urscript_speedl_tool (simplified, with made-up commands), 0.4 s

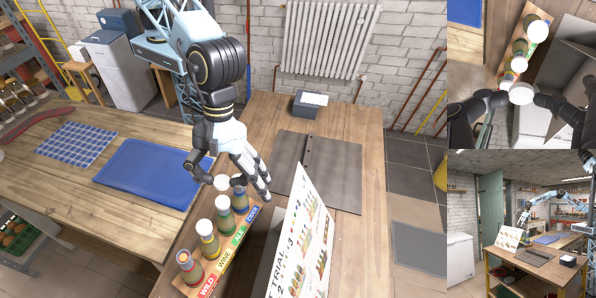R -43 484 330, -5 96 -26, 99 0 -17, 36, tips 0 -31 158, 30 106 171, 0 28 160, -30 107 170. Base. Camera 776, -6 74 67, 100 8 0

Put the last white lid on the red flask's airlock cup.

speedl(in_tool([-0.169, -0.092, 0.129, 0.10, 0.00, 0.37]), a=5)
rq_move(219)
set_thumb([0.000, 0.000, 0.000])
set_index([0.000, 0.000, 0.000])
set_middle([0.000, 0.000, 0.000])
set_ring([0.000, 0.000, 0.000])
set_base([0.000, 0.000, 0.000])
